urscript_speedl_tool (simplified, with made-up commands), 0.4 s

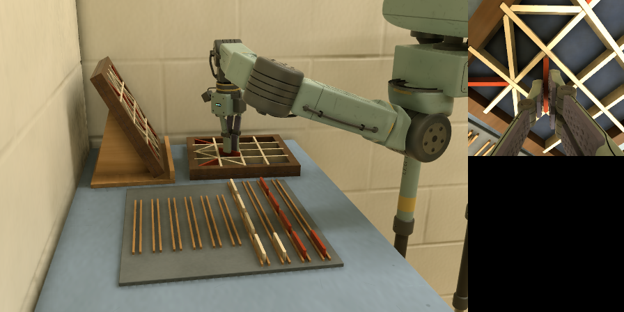R -11 408 1284, 1 100 1, 62 -2 79, 5. Base. Camera 1281, 0 32 95, 100 0 0

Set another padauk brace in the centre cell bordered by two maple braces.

speedl(in_tool([0.003, -0.001, 0.025, 0.00, 0.00, 0.00]), a=5)
rq_move(255)
set_base([0.000, 0.000, 0.000])
